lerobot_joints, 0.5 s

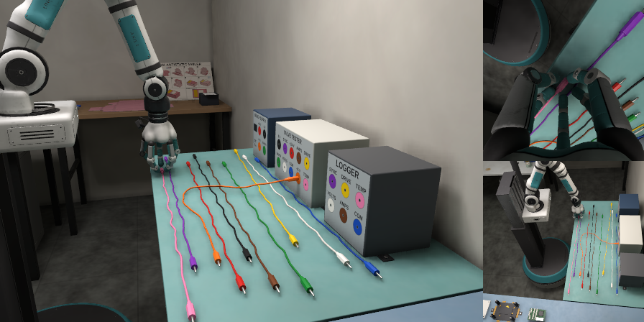R joints -5 22 139 19 19 10, 400 57 25, 1 10 -99, 92 -40 -3, 32, tips 0 -24 146, 23 -8 146, 14 19 147, -15 20 147, -23 -7 147. Torso joints 666. Base. Camera 235 -1131 393, 33 90 -29, 94 -35 -1
{"j1.pos": -5.0, "j2.pos": 22.2, "j3.pos": 139.0, "j4.pos": 19.2, "j5.pos": 18.5, "j6.pos": 10.2, "grip.pos": 20, "thumb_x.pos": 0.0, "thumb_y.pos": -24.0, "thumb_z.pos": 146.4, "index_x.pos": 22.7, "index_y.pos": -7.6, "index_z.pos": 146.2, "middle_x.pos": 13.5, "middle_y.pos": 18.9, "middle_z.pos": 146.6, "ring_x.pos": -14.7, "ring_y.pos": 19.6, "ring_z.pos": 147.0, "little_x.pos": -23.1, "little_y.pos": -7.2, "little_z.pos": 146.8, "t1.pos": 666.2, "forward.pos": 0.0, "left.pos": 0.0, "turn_left.pos": 0.0}

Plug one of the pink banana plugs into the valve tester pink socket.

{"j1.pos": -5.5, "j2.pos": 23.8, "j3.pos": 138.7, "j4.pos": 21.0, "j5.pos": 17.1, "j6.pos": 8.8, "grip.pos": 14, "thumb_x.pos": 0.0, "thumb_y.pos": -19.0, "thumb_z.pos": 146.4, "index_x.pos": 18.9, "index_y.pos": -5.7, "index_z.pos": 146.3, "middle_x.pos": 10.5, "middle_y.pos": 14.8, "middle_z.pos": 146.7, "ring_x.pos": -10.7, "ring_y.pos": 15.4, "ring_z.pos": 146.9, "little_x.pos": -18.1, "little_y.pos": -6.2, "little_z.pos": 146.8, "t1.pos": 666.1, "forward.pos": 0.1, "left.pos": -0.1, "turn_left.pos": 0.0}
